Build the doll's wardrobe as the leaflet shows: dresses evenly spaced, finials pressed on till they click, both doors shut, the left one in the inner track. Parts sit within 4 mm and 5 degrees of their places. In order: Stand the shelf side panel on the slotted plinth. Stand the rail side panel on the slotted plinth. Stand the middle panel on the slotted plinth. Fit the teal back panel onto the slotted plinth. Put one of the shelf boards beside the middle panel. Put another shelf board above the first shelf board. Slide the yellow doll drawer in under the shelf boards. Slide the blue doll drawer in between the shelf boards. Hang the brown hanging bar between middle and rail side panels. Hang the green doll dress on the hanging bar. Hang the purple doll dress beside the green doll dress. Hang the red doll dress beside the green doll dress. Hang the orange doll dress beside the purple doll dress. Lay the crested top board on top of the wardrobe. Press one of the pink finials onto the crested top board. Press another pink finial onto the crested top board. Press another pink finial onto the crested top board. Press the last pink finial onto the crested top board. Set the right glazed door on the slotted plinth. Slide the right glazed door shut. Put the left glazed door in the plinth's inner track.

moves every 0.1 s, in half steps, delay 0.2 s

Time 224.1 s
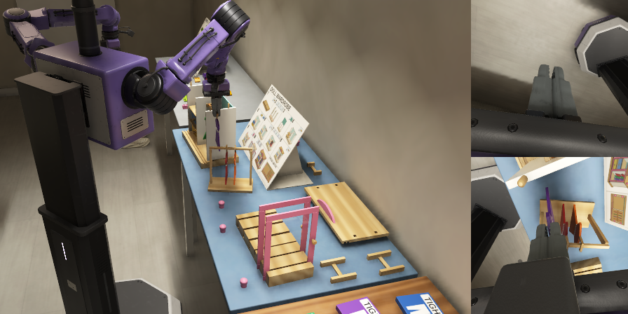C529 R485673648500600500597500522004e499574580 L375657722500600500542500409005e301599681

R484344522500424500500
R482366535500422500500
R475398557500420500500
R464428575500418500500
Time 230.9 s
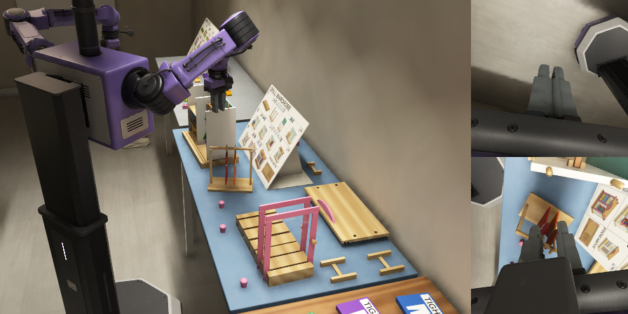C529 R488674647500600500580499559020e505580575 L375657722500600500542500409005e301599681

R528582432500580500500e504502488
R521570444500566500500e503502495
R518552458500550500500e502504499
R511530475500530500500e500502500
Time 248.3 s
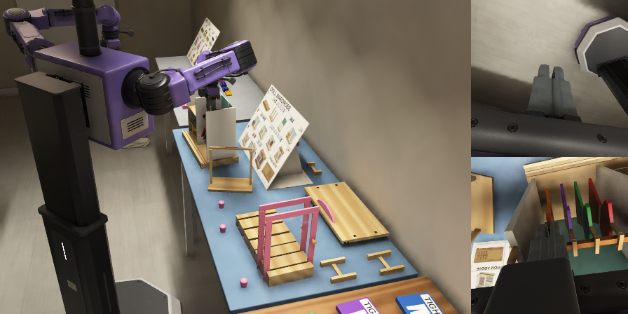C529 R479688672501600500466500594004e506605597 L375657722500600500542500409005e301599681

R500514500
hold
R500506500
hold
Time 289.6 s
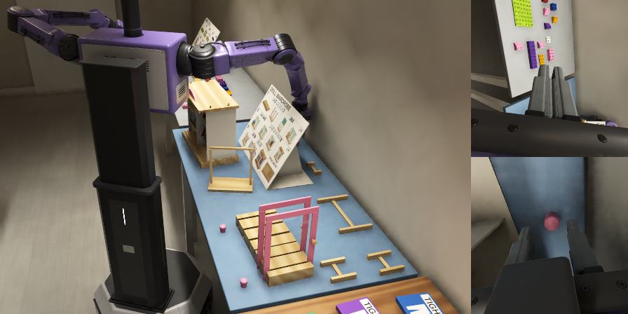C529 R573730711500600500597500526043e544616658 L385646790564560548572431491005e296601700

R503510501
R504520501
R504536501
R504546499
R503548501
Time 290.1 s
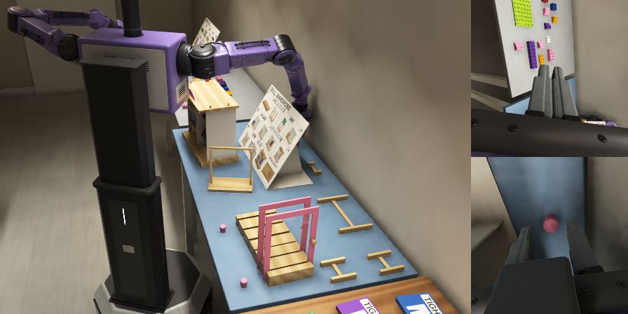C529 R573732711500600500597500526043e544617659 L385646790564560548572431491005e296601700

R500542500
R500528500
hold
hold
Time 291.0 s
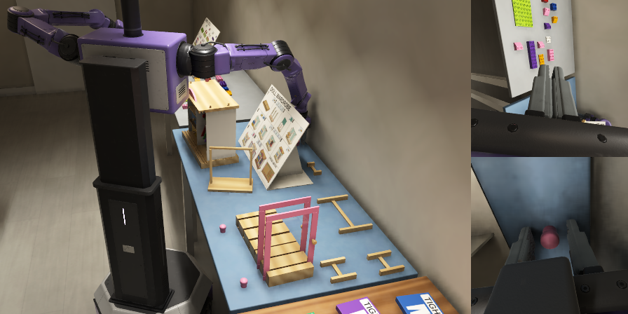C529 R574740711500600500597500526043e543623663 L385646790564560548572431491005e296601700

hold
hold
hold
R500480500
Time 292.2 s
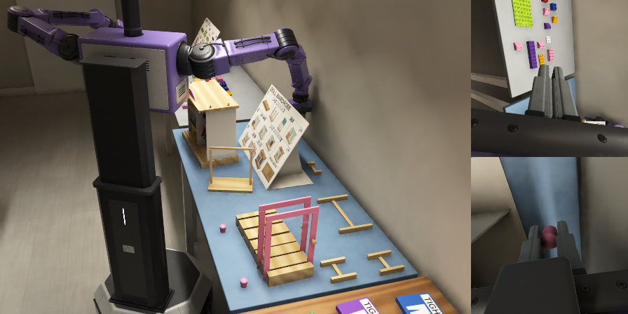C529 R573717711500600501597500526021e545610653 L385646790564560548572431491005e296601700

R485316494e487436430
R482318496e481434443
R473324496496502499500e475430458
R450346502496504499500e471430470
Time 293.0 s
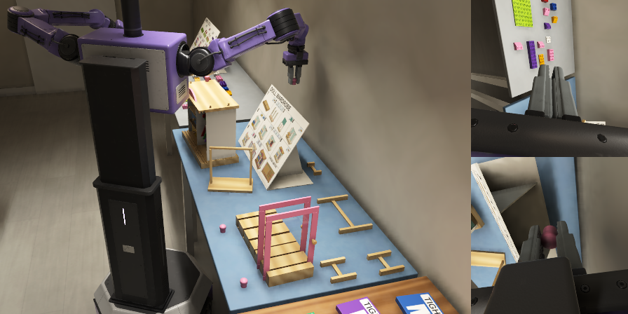C529 R563665711500600500597500523021e541589634 L385646790564560548572431491005e296601700

R322478537501520502500e455434536
R319484538501520502500e448434547
R316486537501520502500e443436557
R316488537499520503500e436440566
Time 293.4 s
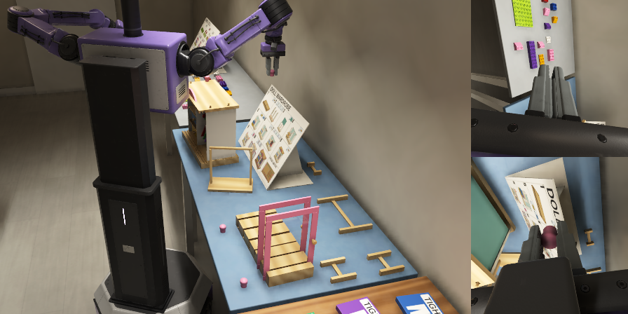C529 R538659716501600500599499514021e535578636 L385646790564560548572431491005e296601700

R315492539501520502500e430444574
R315498539501520502500e422448581
R313504540501520502500e415454586
R314510537501520502500e406462591
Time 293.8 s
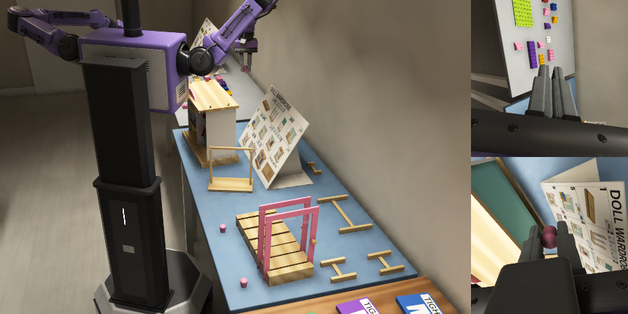C529 R510657721501600500600499503021e525568645 L385646790564560548572431491005e296601700

R314516537499518504500e400472591
R314520537499518504500e393482591
R321522537499518504500e392492587
R342526532501516502500e402500577
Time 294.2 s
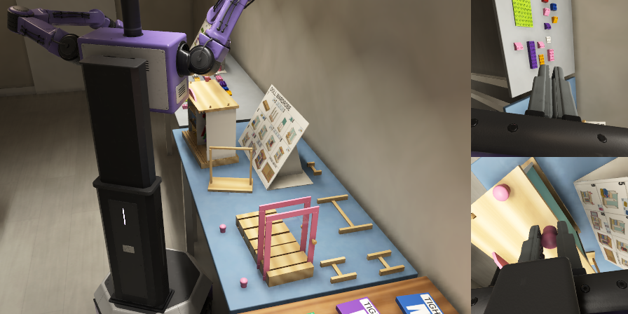C529 R482658727501600500600499493021e511561658 L385647790564560548572431491005e296601700

R371532524501514502500
R412542515
R448550509
R476540504
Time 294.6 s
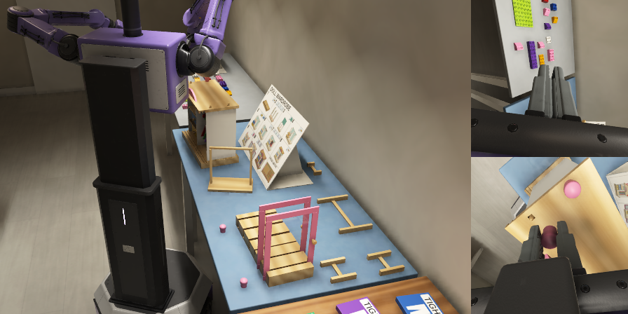C529 R459662731501600499599499484021e495560670 L384647790564560548572431491005e296601700

R490526501
hold
hold
hold
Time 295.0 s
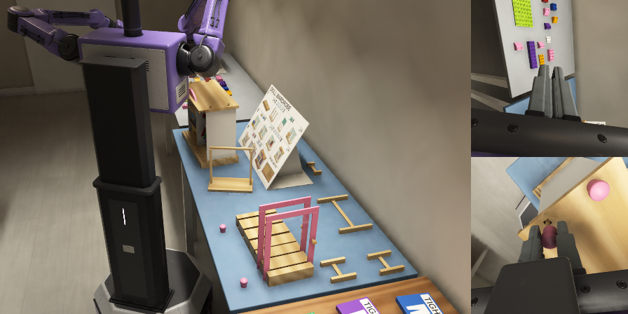C529 R455668732500600500599500483021e490562676 L385647790564560548572431491005e296601700

hold
R498502501
R496506501
R496516499
R497524499
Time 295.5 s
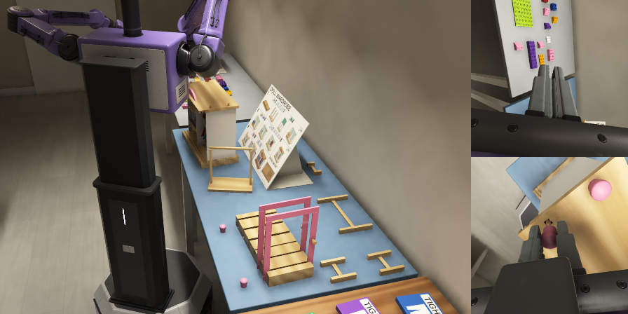C529 R454668732500600500599500483021e490562676 L385646790564560548572431491005e296601700

R499528498
R500528500
R500526500501502502500
R500526500
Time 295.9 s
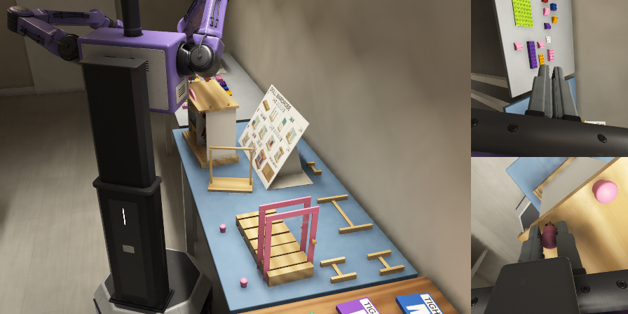C529 R454671732500600500599500483021e489563678 L385646790564560548572431491005e296601700

R500524500
R500522500
R501524497
hold
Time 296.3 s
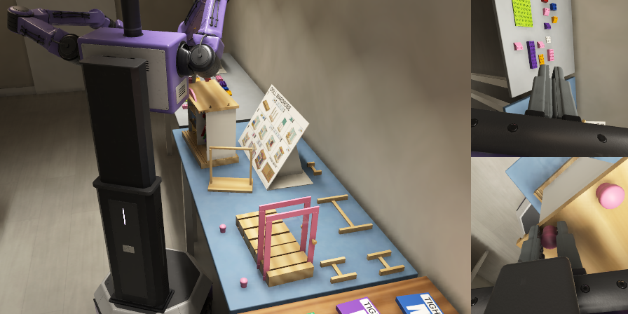C529 R454674732499600500598501482021e488564679 L385646790564560548572431491005e296601700

hold
hold
hold
R499512498
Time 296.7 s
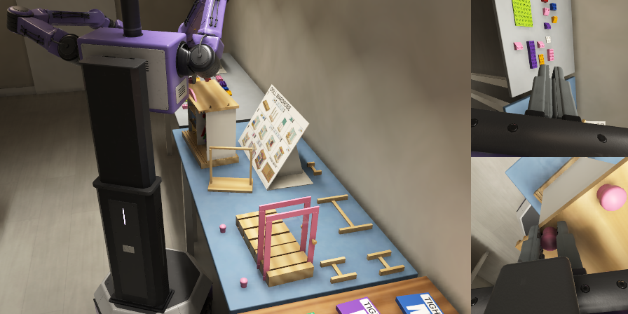C529 R454675732499600500598501482021e488564680 L385646789564560548572431491005e296601700

R499504498
R499496498
R500494500
hold
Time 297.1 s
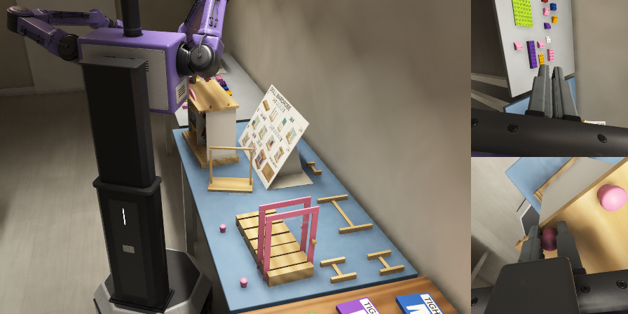C529 R454675732499600500598501482021e488564680 L385646789564560548572431490005e296601700

hold
R499494498
hold
hold
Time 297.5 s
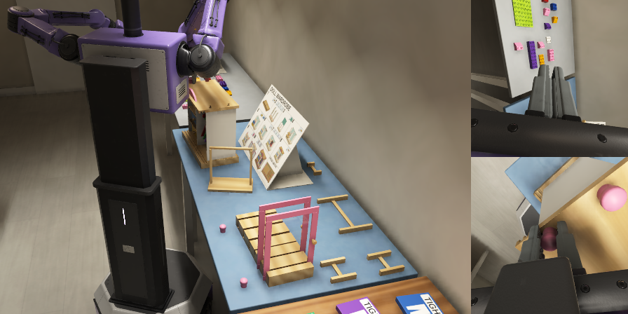C529 R454675732499600500598501482021e488564679 L385647790564560548572431491005e296601700

hold
R500498500
R500502500500500500514
hold
hold
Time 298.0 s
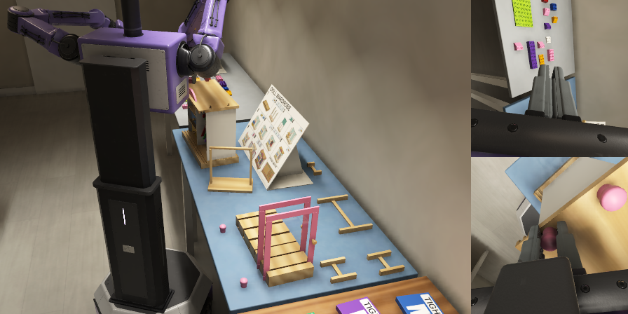C529 R454675732499600500598501482021e488564679 L385646790564560548572431491005e296601700

hold
hold
hold
hold
R499486498
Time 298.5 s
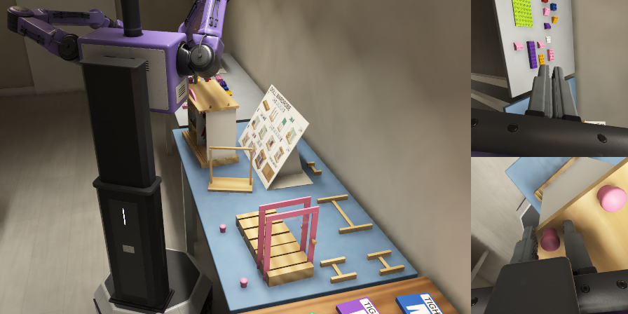C529 R454675732499600500598501482035e488564680 L385647790564560548572431491005e296601700

R501470497
R505450496502498499500
R515438493500496500500e525480462
R535436484500488500500e545480451
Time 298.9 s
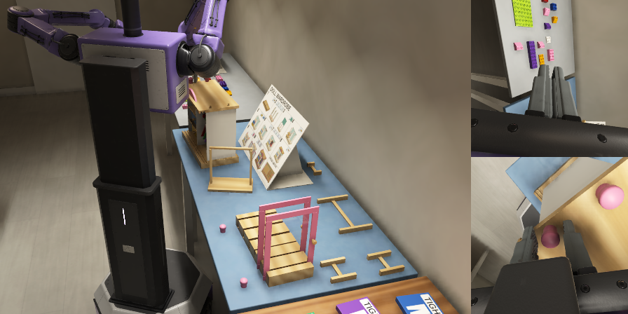C529 R454673732499600500598501482035e488564679 L385647790564560548572431491005e296601700

R559440474499480498500e564484445
R578452467500468500500e576490438
R587464464500460500508e583498438
R576476470500462500500e572506450
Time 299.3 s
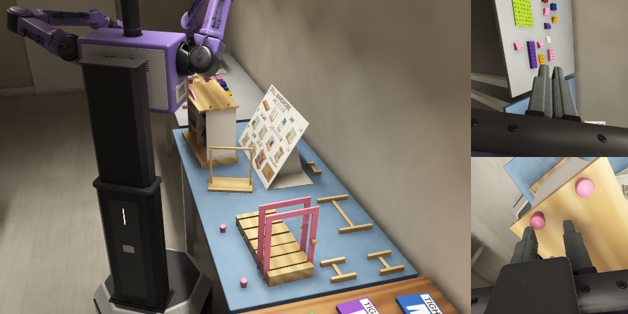C529 R459663730499600500599501489035e494560672 L384646790564560548572431491005e296601700

R558486478499468498500
R533494487499480498500
hold
hold
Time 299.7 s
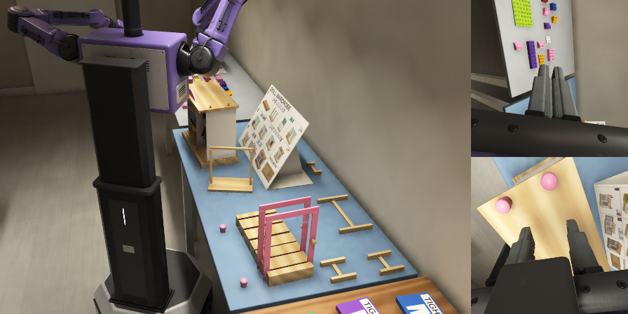C529 R471659725499600500600501508043e506560663 L385646790564560548572431491005e296601700

hold
hold
hold
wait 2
B500500496
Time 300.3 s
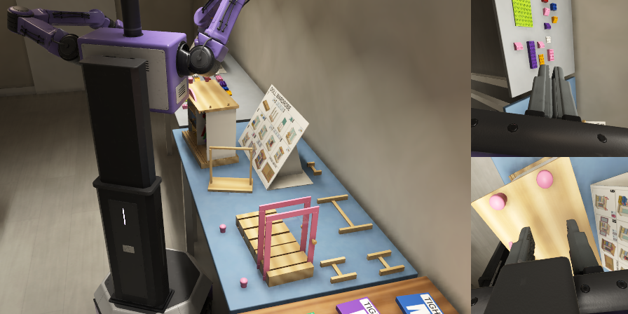C529 R472659725500600500599500511043e508561662 L385646790564560548572431491005e296601700

B500500483
B500500465
R504500499 L506500500 B500500448
B500500437
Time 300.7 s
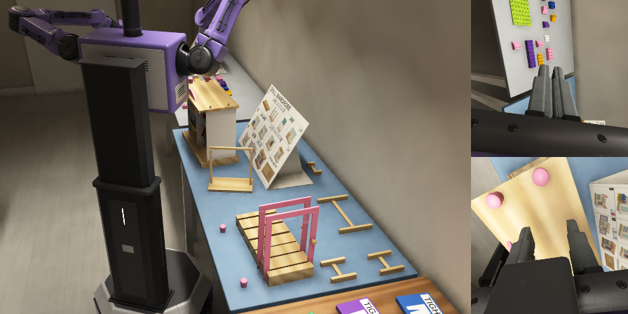C529 R474659723500600500600500508043e508561661 L388647790565560547571431489005e297601702

R506500498 B500500431
L504498499 B500500431
B500500437
B501500448
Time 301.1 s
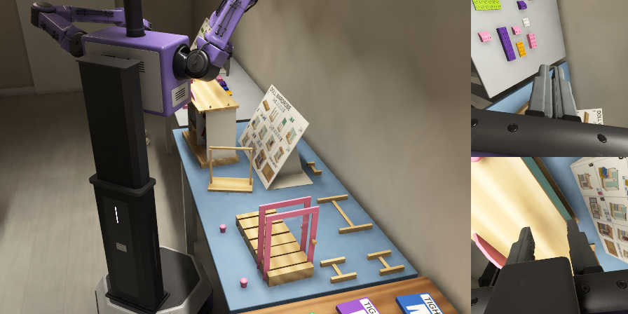C529 R490659710500600500600501490043e511561644 L418647792573560534568431476005e310601720

L496500501 B501500464
B501500482
L494502502 B499500491
R496498501 B495500487
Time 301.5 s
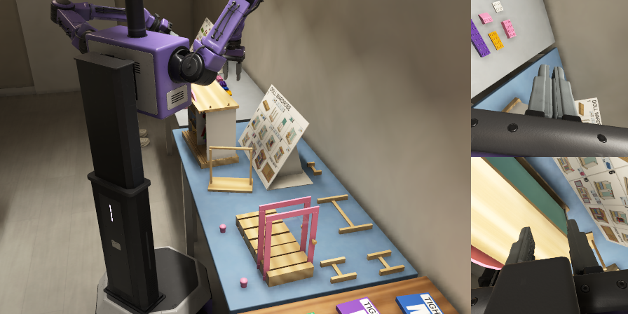C529 R500659699499600500597501477043e512561629 L440646789576560524564431467005e325600735

R496498501 B489500474
R499498496 B483501462
R502500493 L504494492 B478501453
R502500493 B474501445
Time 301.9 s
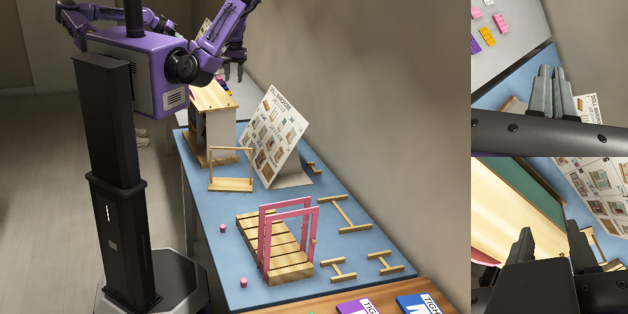C529 R502659692500600500596500471043e510561622 L447647786578560519562431463005e329601737

B470501438
R497498499 L498500501 B468502430
B466502425
L501500497 B466502422
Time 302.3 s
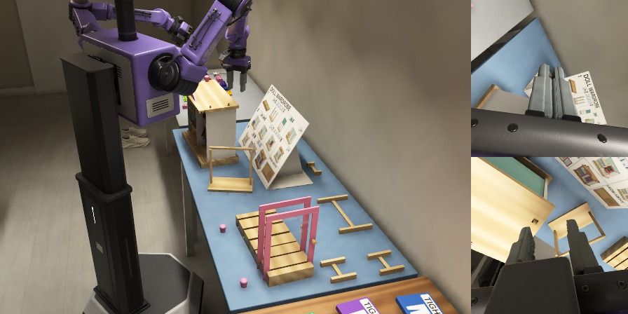C529 R504659666500600500589501455043e501561598 L467646768580560505555431453005e341601741

B465502423
B467502423
L498500501 B468502427
B471502433
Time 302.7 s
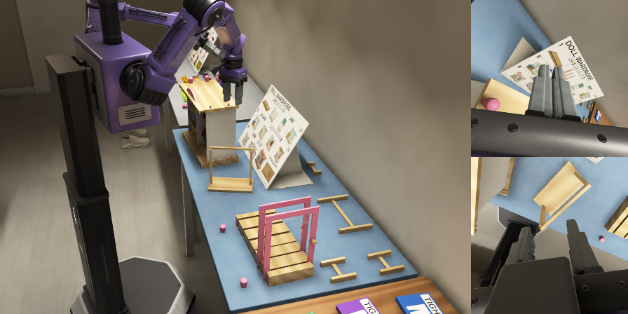C529 R500659633500600501577501436043e481561567 L487646740579560487543431441005e358600744

B475501442
L499500503 B480501452
B484501462
B488500473
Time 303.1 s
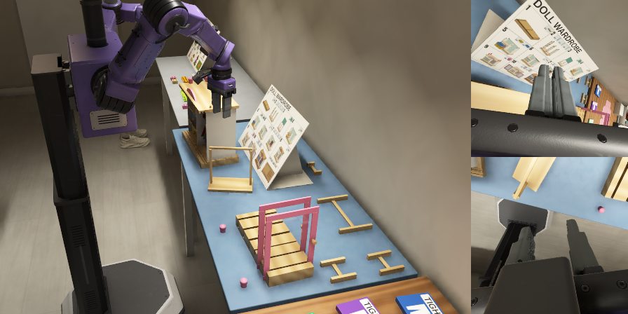C529 R490659607500600501563501423043e459561545 L497646716575560473531431435005e373600743

R501502504 B494500486
L497500505
hold
R503500503
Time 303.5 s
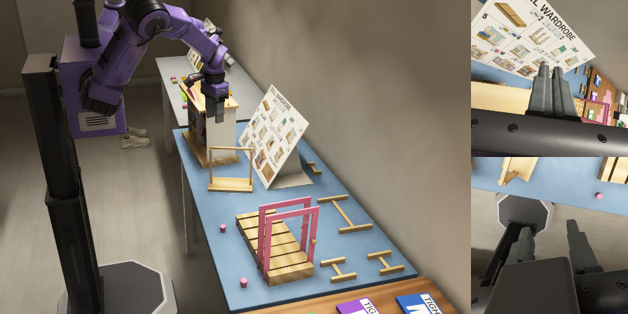C529 R486659599500600501558501419043e449561538 L500646707573560468527431433005e378600741

hold
hold
hold
hold
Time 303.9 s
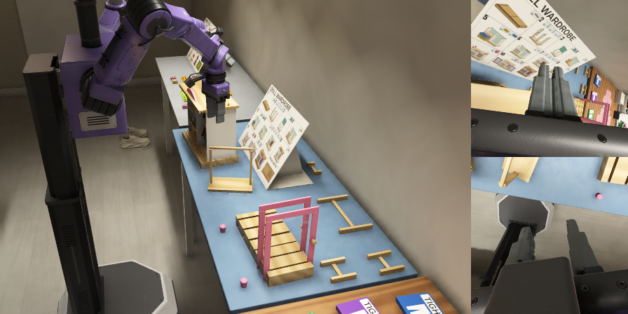C529 R486659600500600500558500419043e449561538 L500647708573560468527431433005e378601741

hold
R502502499
R501514491500496500500
R501532478500490500500
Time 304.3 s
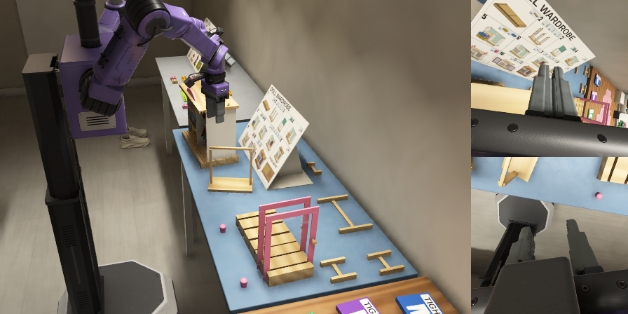C529 R486659600500600500558500419043e449561538 L500646707573560468527431433005e379601741

R503564459500482500500
R508592442500474500500
R511616427500468500500e545548466
R512630418500464500500e550558462
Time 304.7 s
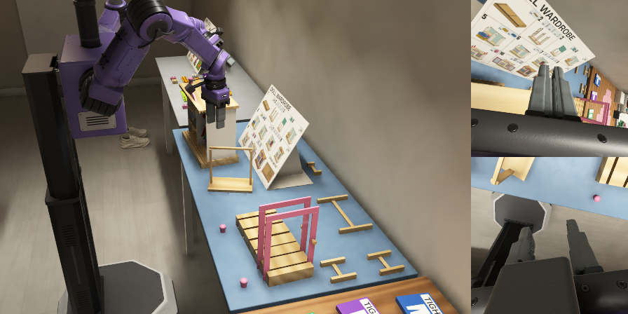C529 R487665596500600500562500422043e450562537 L500646707573560468527431433005e379601741

R510638412500462500500e553564463
R510640410500462500500e552568466
R508640411499462498500e550572468
R510640412499462498500
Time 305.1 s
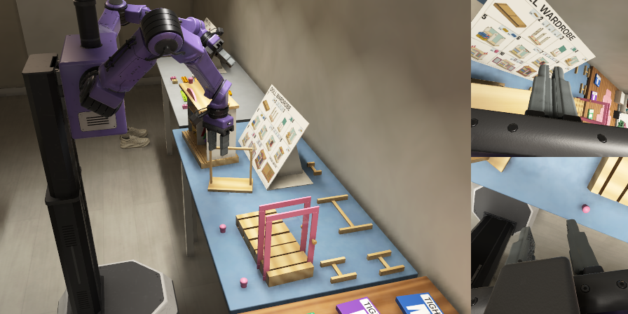C529 R489685584499600500576501435043e458570532 L500646707573560468527431433005e379601741

R510640412499460498500
R510640412500460500500
R511634414500462500500e537594473
R509626419500466500500e529588473
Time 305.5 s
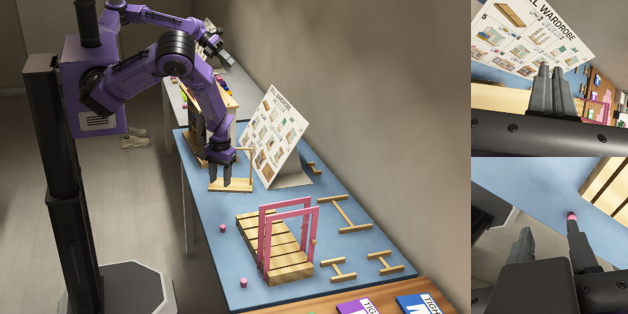C529 R491707570500600500588501452043e466582527 L500646707573560468527431433005e379601741

R507602432499472498500e520574477
R506576449499478498500
R504544469
hold
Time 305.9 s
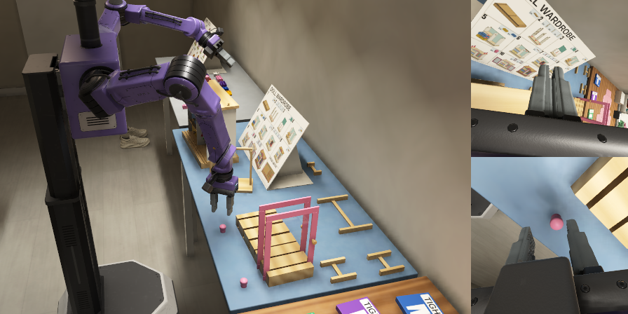C529 R492726558499600500595501469043e471596523 L500646707573560468527431433005e379601741

hold
hold
hold
R499510498500498500500
R499522498500496500500
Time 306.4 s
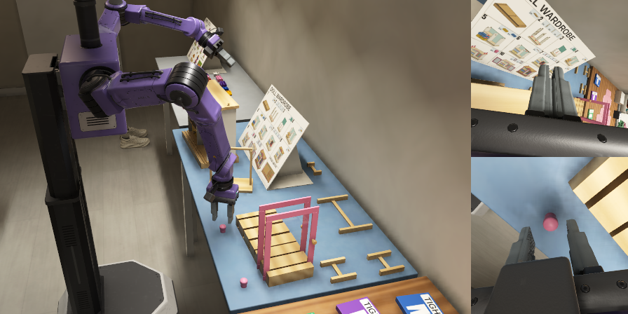C529 R493729555500600500596500473043e472600522 L500646707573560468527431433005e379601741

R499538498
R501548497
R500548500
R500542500
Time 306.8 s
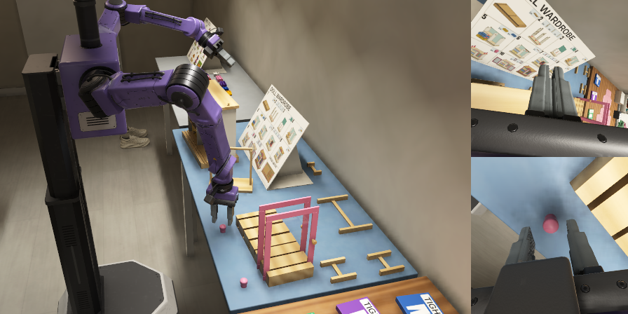C529 R493732555500600500597500475043e473602523 L500646707573560468527431433005e379601741

R500528500
hold
R500506500
hold
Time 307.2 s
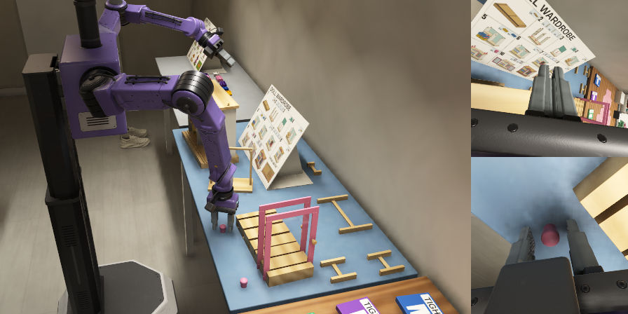C529 R493739555500600500597500475043e475607526 L500646707573560468527431433005e379601741

hold
R500500500500500500460
R500500500500500500460
R500500500500500500460
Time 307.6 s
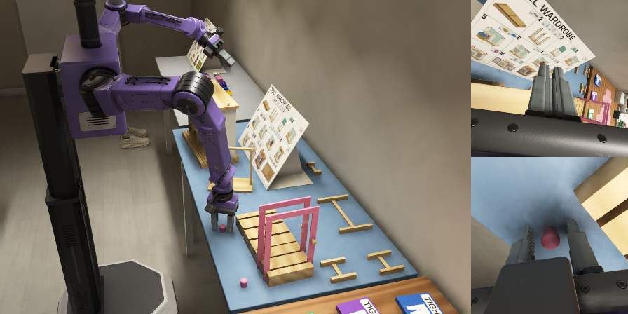C529 R493740555500600500597500475043e476608526 L500646707573560468527431433005e379601741

hold
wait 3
R500480500e491484486
R501458502e485468480
R499432511e480452479
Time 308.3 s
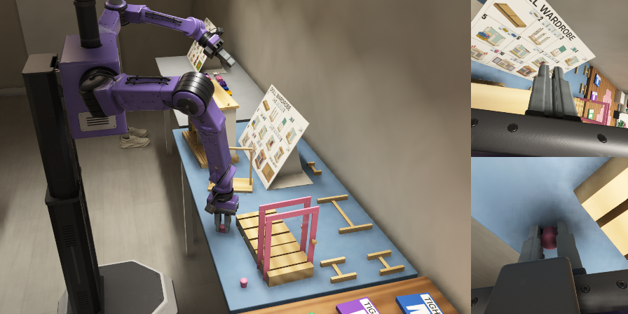C529 R493740555500600500597500475021e476608526 L500646707573560468527431433005e379601741

R499414528500498500500e479440488
R501396559e480428504
R505384589500496500500e482426523
R507382614e489428542
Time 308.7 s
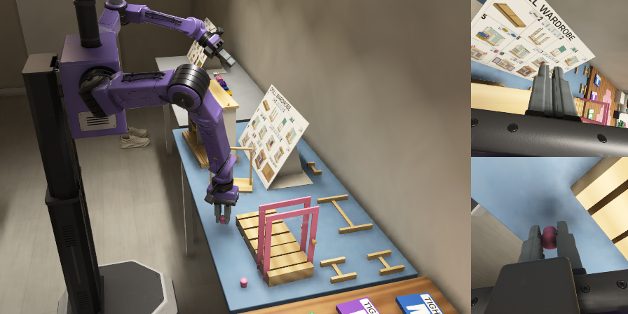C529 R493730557500600500597500475021e473602524 L500646707573560468527431433005e379601741

R506386631498496501500e493436555
R505392640500494500500
R504396644
R505398646501494502500
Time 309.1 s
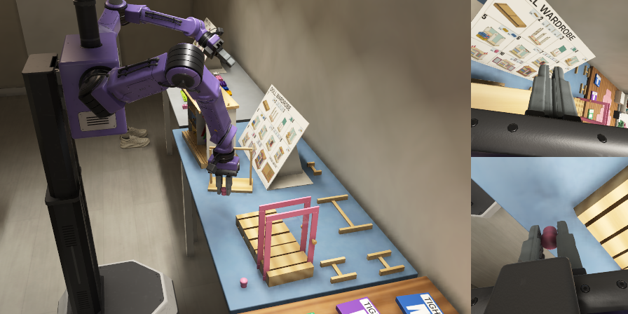C529 R494712574501600500597499477021e471590528 L500646707573560468527431433005e379601741

R506400648
R506402650501496502500e499474578
R506402650503496501500e497478579
R506402650502496499500e496484582
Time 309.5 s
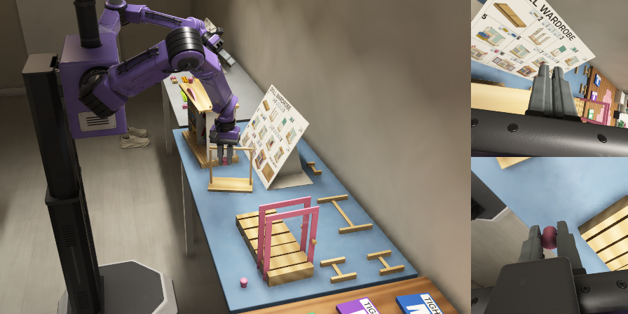C529 R495696597500600499598500479021e470583540 L500646707573560468527431433005e379601741

R506402650e494486589
R507404652e492494596
R507406654
R506412656501498502500
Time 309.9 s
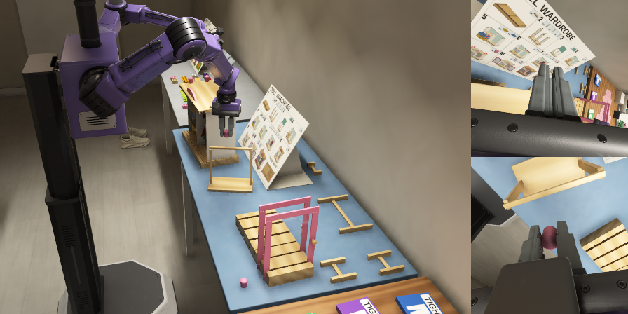C529 R495680620500600500598500481021e469580553 L500646707573560468527431433005e379601741

R507418658
R506432661
R505450659502498499500
R505478640
